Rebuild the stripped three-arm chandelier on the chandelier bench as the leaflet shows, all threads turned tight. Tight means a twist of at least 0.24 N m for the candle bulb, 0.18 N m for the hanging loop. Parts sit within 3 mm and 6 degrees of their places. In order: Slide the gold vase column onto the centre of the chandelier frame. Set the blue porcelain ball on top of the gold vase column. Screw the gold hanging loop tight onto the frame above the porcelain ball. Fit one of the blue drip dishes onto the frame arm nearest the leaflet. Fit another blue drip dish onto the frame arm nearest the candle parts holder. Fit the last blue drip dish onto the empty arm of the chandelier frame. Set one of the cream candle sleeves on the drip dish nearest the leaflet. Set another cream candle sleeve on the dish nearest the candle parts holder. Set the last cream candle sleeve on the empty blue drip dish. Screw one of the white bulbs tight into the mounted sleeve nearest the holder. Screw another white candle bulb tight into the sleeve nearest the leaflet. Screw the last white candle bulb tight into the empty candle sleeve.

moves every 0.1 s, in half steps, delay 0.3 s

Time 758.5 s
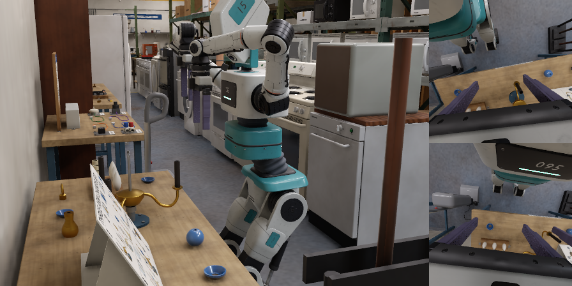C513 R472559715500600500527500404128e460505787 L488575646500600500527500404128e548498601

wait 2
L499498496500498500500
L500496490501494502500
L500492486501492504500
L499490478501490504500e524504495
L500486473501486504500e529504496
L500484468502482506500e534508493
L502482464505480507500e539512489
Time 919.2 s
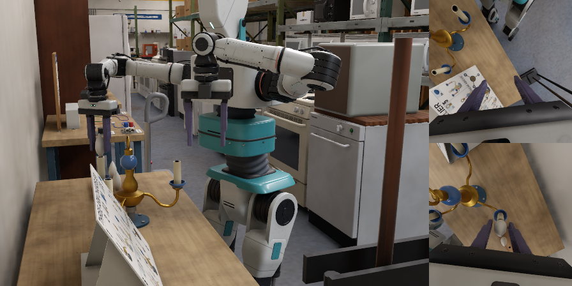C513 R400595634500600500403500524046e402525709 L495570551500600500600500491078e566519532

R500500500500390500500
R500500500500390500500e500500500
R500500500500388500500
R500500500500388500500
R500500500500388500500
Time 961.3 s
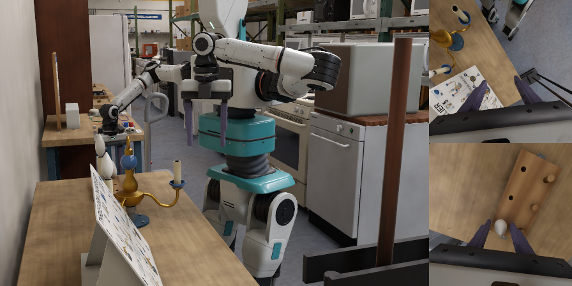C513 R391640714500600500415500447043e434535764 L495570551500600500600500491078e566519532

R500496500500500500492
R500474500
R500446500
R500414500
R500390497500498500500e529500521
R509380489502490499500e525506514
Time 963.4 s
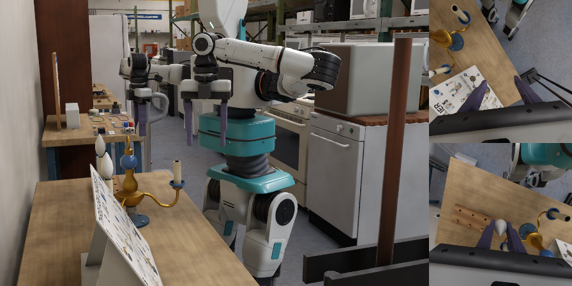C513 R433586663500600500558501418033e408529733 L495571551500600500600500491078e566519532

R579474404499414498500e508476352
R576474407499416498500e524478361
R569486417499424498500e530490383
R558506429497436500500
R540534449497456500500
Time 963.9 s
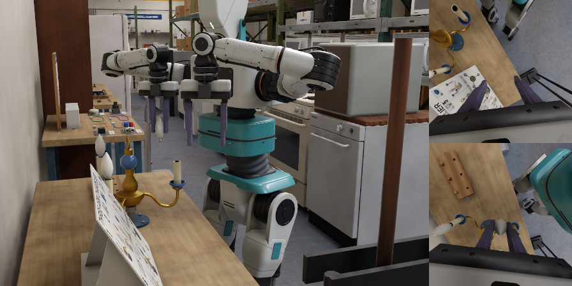C513 R454578637500600501599500488033e403522690 L495570551500600500600500491078e566519532

R526556467499472498500
R513554484499486498500
R504538495
R500518500
hold
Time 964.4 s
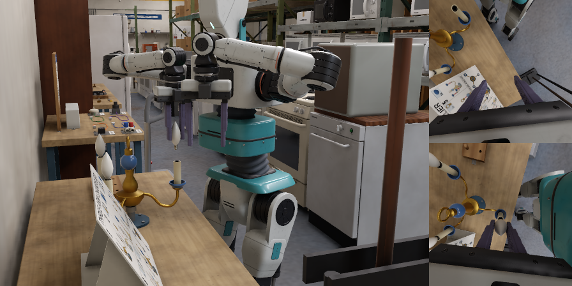C513 R468583621500600501592500540033e410525666 L495570551500600500600500491078e566519532

R500500500
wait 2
R500502500
R499506498
R499508498
R500510500
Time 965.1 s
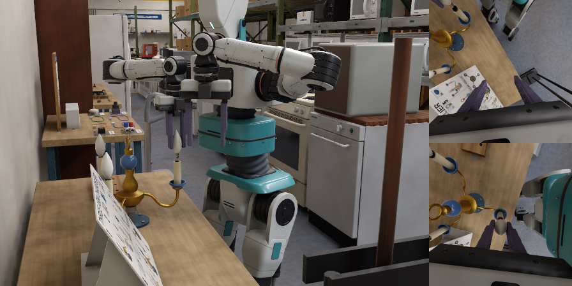C513 R468588620500600500591500542033e409528666 L495570551500600500600500491078e566519532

R500512500
R500510500
R500510500
R500510500
R500508500
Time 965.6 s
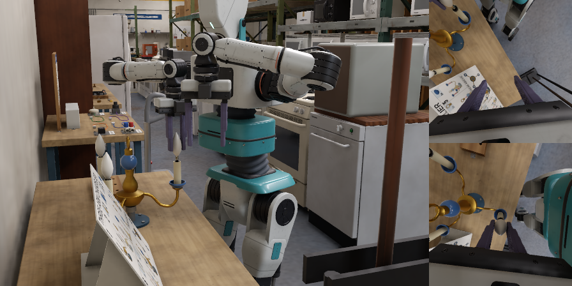C513 R468591620500600500591500542033e409529666 L495570551500600500600500491078e566519532

hold
hold
R499502498500546500500
R497502500500594500500
R497502500500610500500
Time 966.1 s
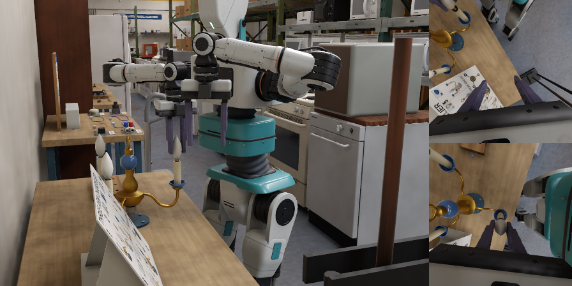C513 R468593620500600500591500542033e409530666 L495570551500600500600500491078e566519532

R498502501500610500500e497486507
R498502501500610500500
R500502500500610500500
R500502500500610500500
R500502500500610500500
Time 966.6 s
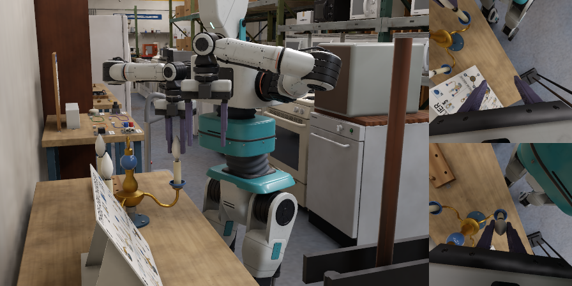C513 R468593620500600500594500466033e409528666 L495571551500600500600500491078e566519532

R500502500500610500500
R500502500500610500500
R500502500500610500500e501484502
R500502500500610500500
R500502500500610500500
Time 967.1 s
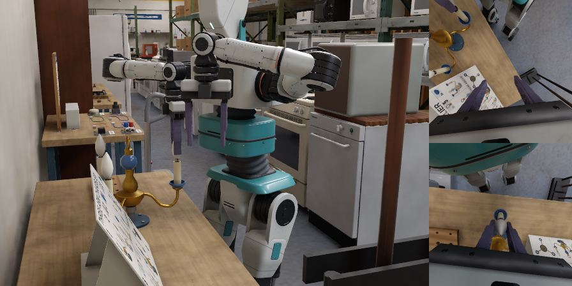C513 R468593620500600500517500401033e409526667 L495570551500600500600500491078e566519532

R500502500500610500500
R500502500500610500500
R502502499500610500500e503482500
R502502499500610500500
R502502499500610500500
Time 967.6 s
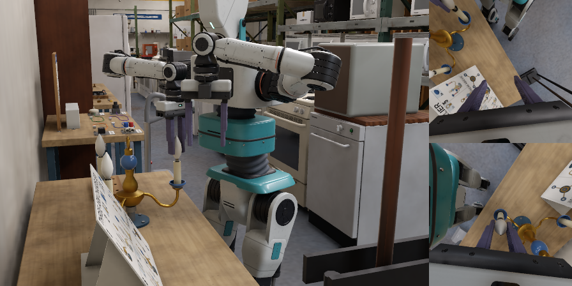C513 R468593620500600500422500437033e409522667 L495571551500600500600500491078e566519532

R500502497500610500500
R500504497500610500500e504482499
R499504498500610500500
R499504498500610500500
R499504498500610500500
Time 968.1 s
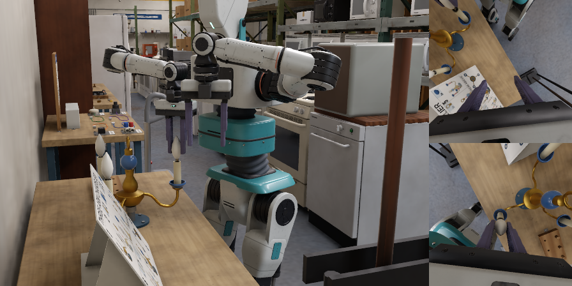C513 R468593620500600500407500536033e410517667 L495570551500600500600500491078e566519532

R499504498500610500500
R499504498500610500500e505476504
R499504498500602500500
R499504498500562500500
R499502498500522500500
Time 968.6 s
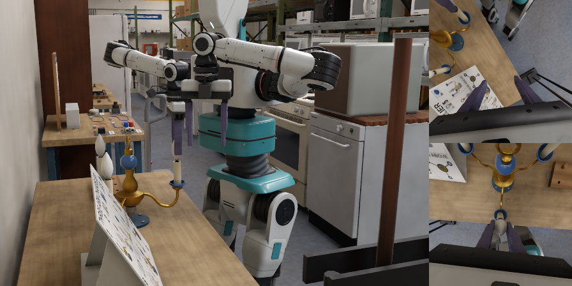C513 R468593620500600500486500599033e412513668 L495570551500600500600500491078e566519532

hold
hold
R500500500500500500500
hold
hold
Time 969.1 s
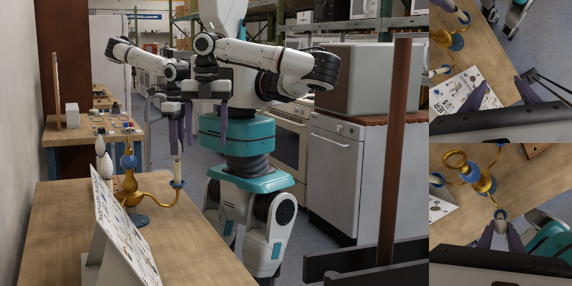C513 R468593620500600500535500594033e413509668 L495570551500600500600500491078e566519532

hold
R500500500500500500513
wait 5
R500500500500496500500
R500502500500460500500
R500502500500416500500
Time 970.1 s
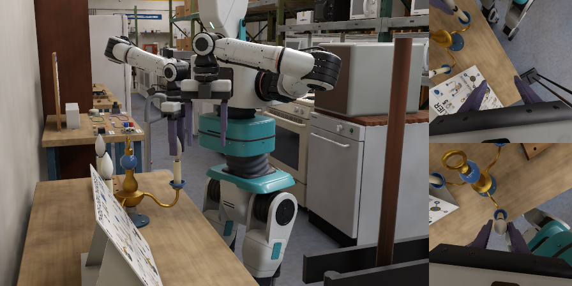C513 R468593620500600500535500594046e413509668 L495570551500600500600500491078e566519532

R498502501500394500500
R498500501499388498500
R498500501500388500500
R500500500500388500500
R500502500500388500500e496512501
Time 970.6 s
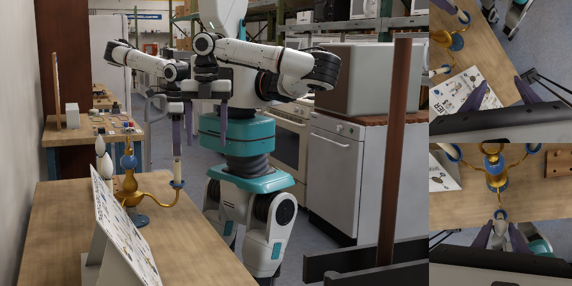C513 R468593620500600500483500598046e412513668 L495570551500600500600500491078e566519532

R499502498500390500500
R499500498498390501500
R500498500499388498500
R500500500500388500500
R499500498500390500500
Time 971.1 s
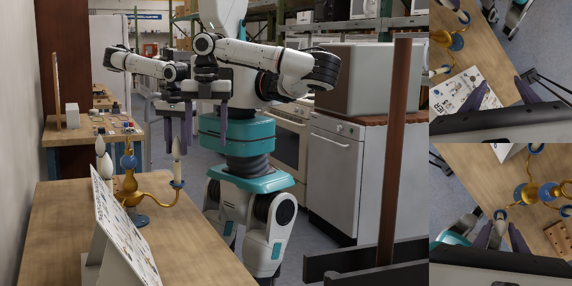C513 R468594620500600500405500532046e411517667 L495571551500600500600500491078e566519532

R500500500500388500500
R500500500500388500500e497512500
R501502502500390500500
R500502500500390500500
R500500500500388500500
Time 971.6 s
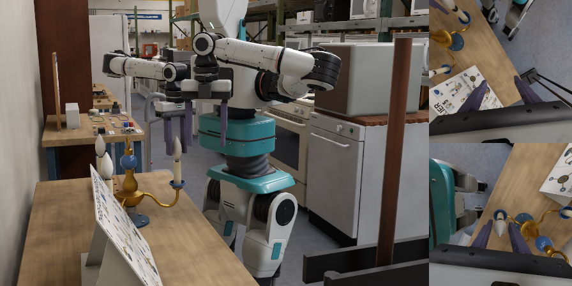C513 R468593620500600500427500432046e410523667 L495570551500600500600500491078e566519532

R500498500500388500500e498504501
R500500500500388500500
R500500500500390500500
R500500500500390500500
R500500500500392500480
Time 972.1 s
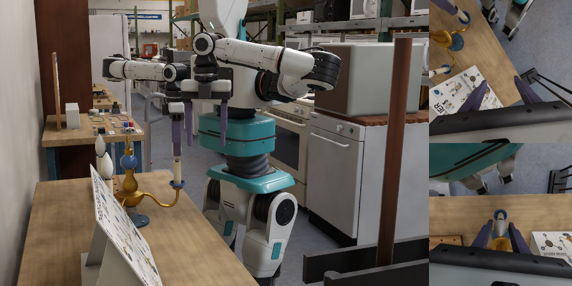C513 R468593620500600500525500403046e409526667 L495571551500600500600500491078e566519532

R500500500500426500500
R500500500500472500500
hold
R500500500500504500500
R500500500500538500500
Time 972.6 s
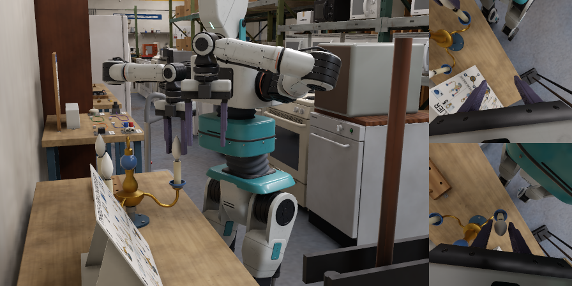C513 R468593620501600500593500464038e409529667 L495570551500600500600500491078e566519532

R500502500500584500493
R500502500500606500500e501484502
R500502500500610500500
R500502500500612500500
R500502500500612500500
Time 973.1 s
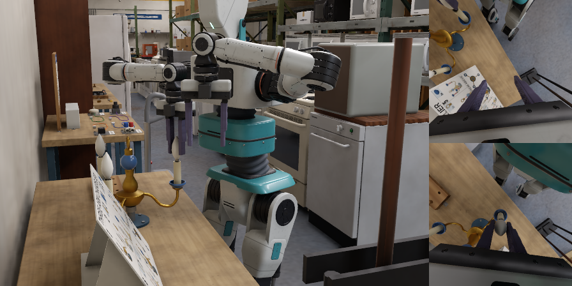C513 R468593620500600500579500438033e409528667 L495570551500600500600500491078e566519532

R500502500500612500500
R500502500500612500500
R500502500502612499500e503482500
R500502500502610499500
R500502500500610500500
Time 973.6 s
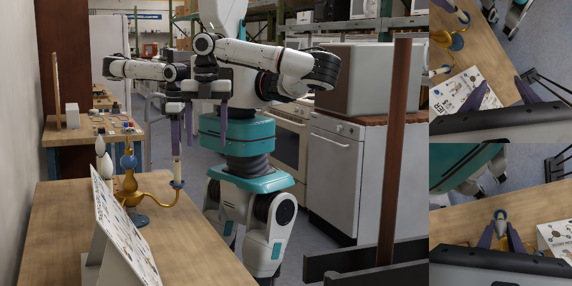C513 R468593620500600500484500401033e409525667 L495571551500600500600500491078e566519532

R500502500502612499500
R499502498502612499500
R499502498500612500500
R499502498500612500500
R499502498500612500500e504480502
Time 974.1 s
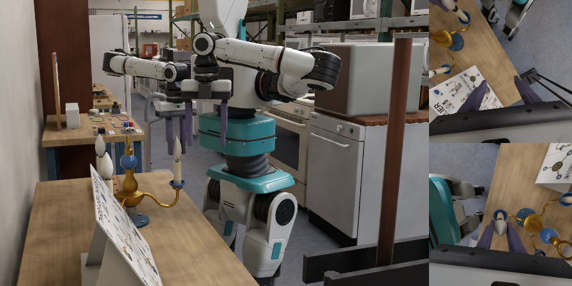C513 R468594620500600500406500467033e410521667 L495571551500600500600500491078e566519532

R499502498500612500500
R499502498500612500500
R499502498500612500500
R499502498500612500500
R499502498500612500500
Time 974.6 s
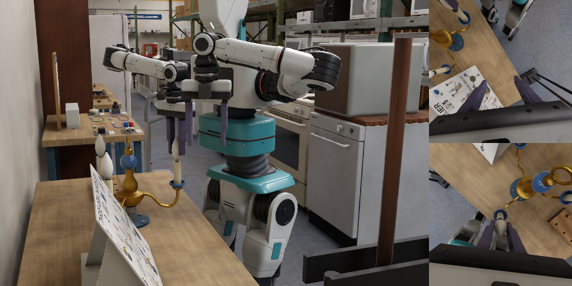C513 R468594620500600500426500567033e411516667 L495571551500600500600500491078e566519532

R499502498500608500500e507476503
R499502498500572500500
R499502498500528500500
hold
hold
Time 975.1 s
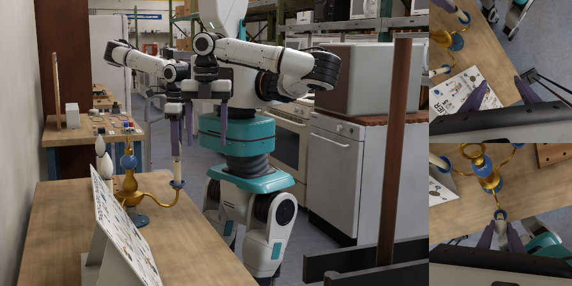C513 R468594620500600500523500597033e412511668 L495570551500600500600500491078e566519532

R500500500500500500500
hold
hold
hold
R500500500500500500513
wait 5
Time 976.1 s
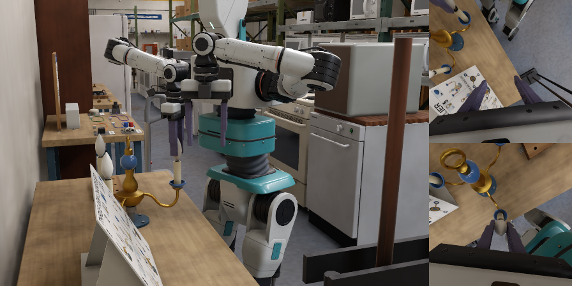C513 R468594620500600500535500594033e413510668 L495570551500600500600500491078e566519532

R500500500500488500500
R500500500500446500500
R499502498500406500500
R497502500500392500500
R500500500500390500500
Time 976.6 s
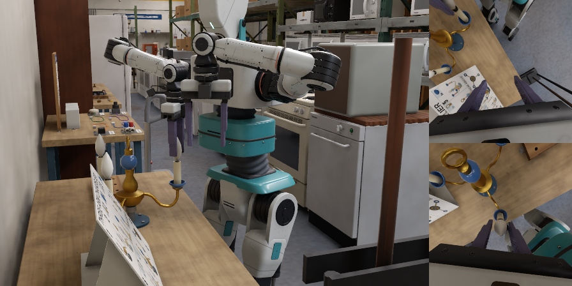C513 R468594620500600500532500595046e413510668 L495570551500600500600500491078e566519532

R500500500500388500500
R500500500499388498500
R500500500499388498500e497510502
R500500500498388501500
R500500500498390501500
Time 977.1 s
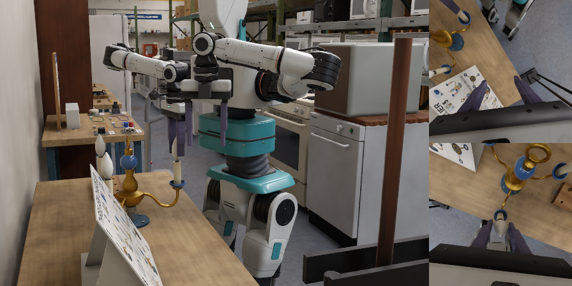C513 R468594620500600500438500578046e411516667 L495570551500600500600500491078e566519532

R500500500500390500500
R500500500500388500500
R500500500500388500500
R500502500500390500500
R500500500500390500500
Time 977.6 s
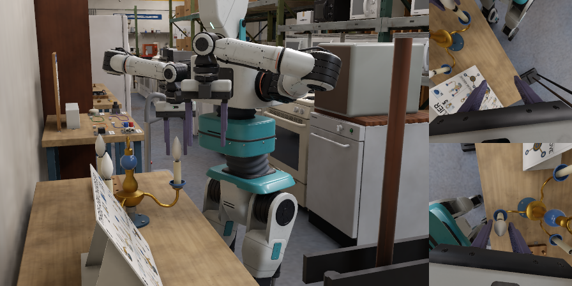C513 R468594620500600500401500483046e410520667 L495570551500600500600500491078e566519532

R500500500500388500500e500508497
R500500500500388500500
R500500500500388500500
R500500500500390500500
R500500500500390500500
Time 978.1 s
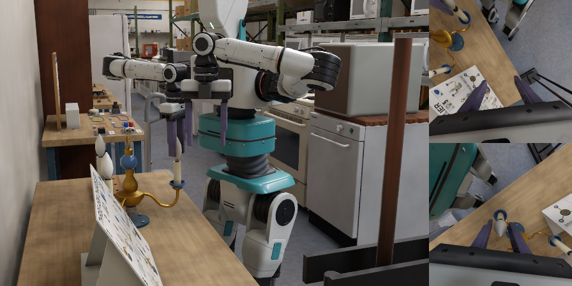C513 R468594620500600500468500405046e409524667 L495570551500600500600500491078e566519532

R500500500500388500500
R500500500500388500500
R500500500500400500480e498502501
R500500500500442500500
R500500500500482500500
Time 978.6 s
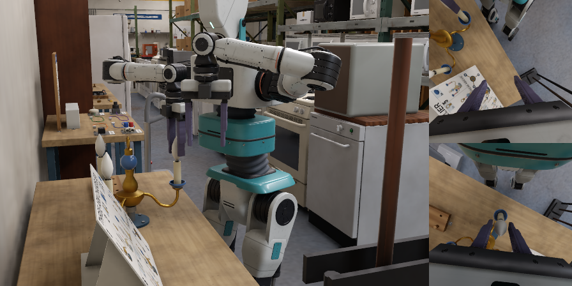C513 R468594620500600500568500426046e409528667 L495571551500600500600500491078e566519532

hold
hold
hold
hold
hold
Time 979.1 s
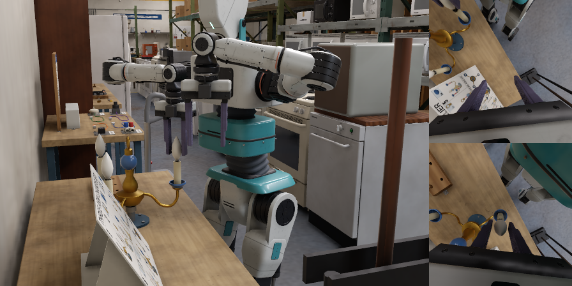C513 R468594620501600500594499466046e409529667 L495570551500600500600500491078e566519532

R500500500500510500493
R500500500500552500500
R500500500500592500500
R500500500500608500500
R500502500500612500500
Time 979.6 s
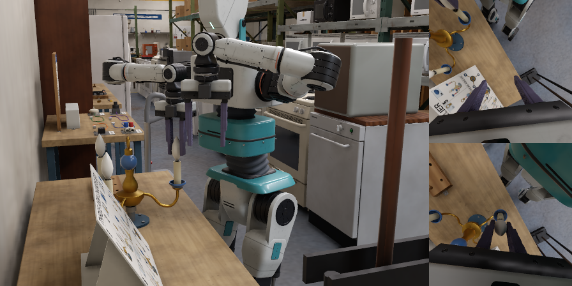C513 R468594620501600500593499463033e409529667 L495570551500600500600500491078e566519532

R500502500500612500500
R500502500500610500500e501484502
R500502500502612499500
R500502500502612499500
R500502500500612500500
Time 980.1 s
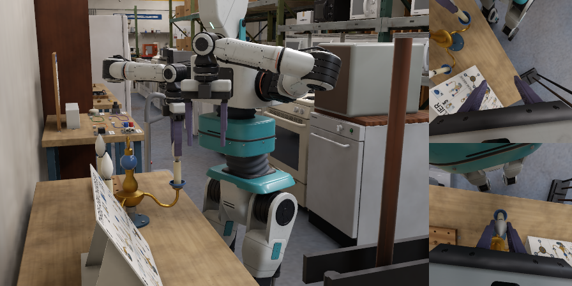C513 R468594620500600500520499402033e409527667 L495570551500600500600500491078e566519532

R500502500502612499500
R500502500502612499500
R500502500502610499500e504482499
R499502498502610499500
R499502498502612499500
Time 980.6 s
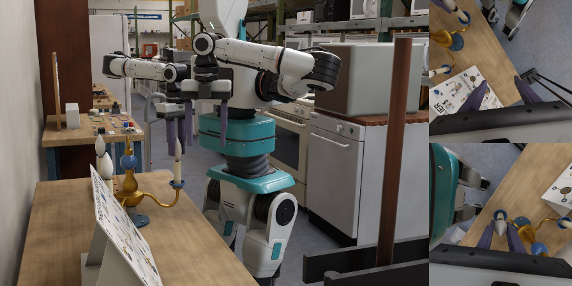C513 R468594620500600500423500436033e409523667 L495570551500600500600500491078e566519532

R499502498500612500500
R499502498500612500500
R499502498500612500500
R499502498500612500500e504480502
R499502498500612500500
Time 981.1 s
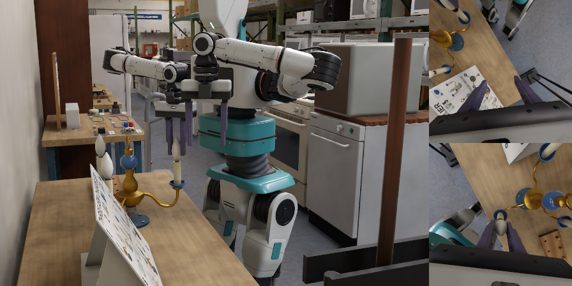C513 R468594620500600500407500536033e410519667 L495570551500600500600500491078e566519532

R499502498500612500500
R499502498500612500500
R499502498500600500500
R499502498500558500500
R499502498500518500500
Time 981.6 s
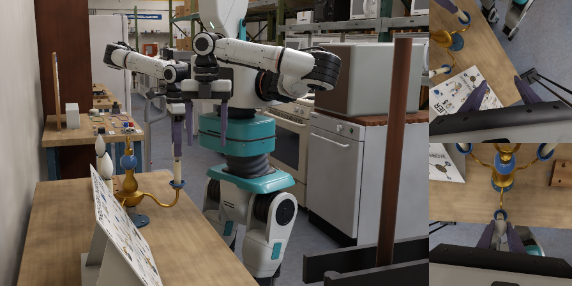C513 R468594620500600500487500599033e411514668 L495570551500600500600500491078e566519532

hold
R500502500500500500500
hold
hold
R499502498500498500513
hold
